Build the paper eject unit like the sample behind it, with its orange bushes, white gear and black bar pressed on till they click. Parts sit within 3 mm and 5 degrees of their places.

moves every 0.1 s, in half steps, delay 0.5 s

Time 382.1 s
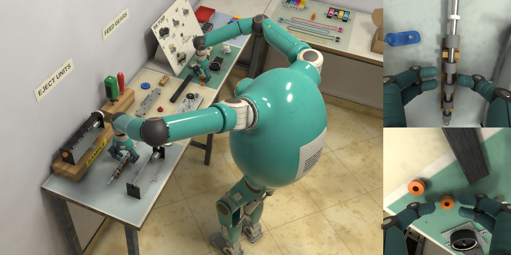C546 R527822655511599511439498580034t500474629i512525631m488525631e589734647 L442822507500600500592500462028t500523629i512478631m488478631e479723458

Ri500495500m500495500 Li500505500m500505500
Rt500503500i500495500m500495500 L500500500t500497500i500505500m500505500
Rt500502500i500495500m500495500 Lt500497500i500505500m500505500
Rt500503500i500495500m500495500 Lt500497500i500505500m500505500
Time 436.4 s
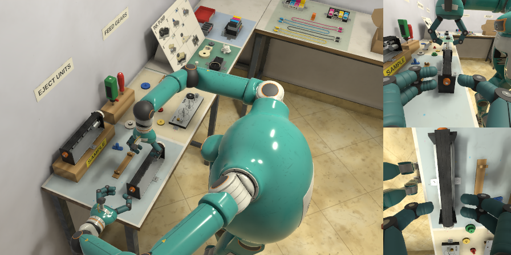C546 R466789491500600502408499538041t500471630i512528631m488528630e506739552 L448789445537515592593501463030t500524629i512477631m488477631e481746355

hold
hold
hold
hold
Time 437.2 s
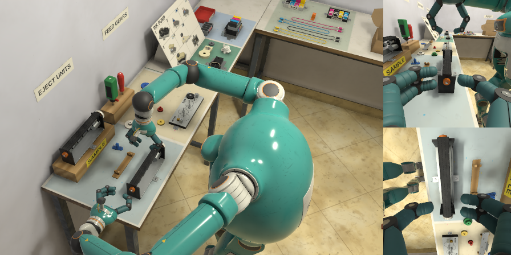C546 R466779491500600502408499538041t500471630i512528631m488528630e506735552 L448789445537516592593501463030t500524629i512477631m488477631e481746355

hold
hold
hold
hold
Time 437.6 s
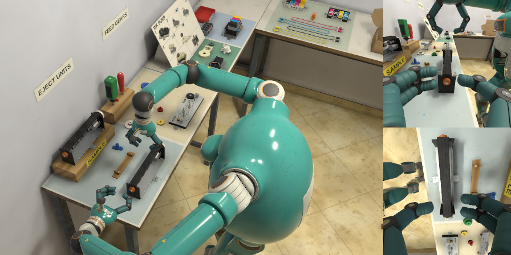C546 R466779491500600502408499538041t500471630i512528631m488528630e506735552 L448789445537516592593501463030t500524629i512477631m488477631e481746355

done
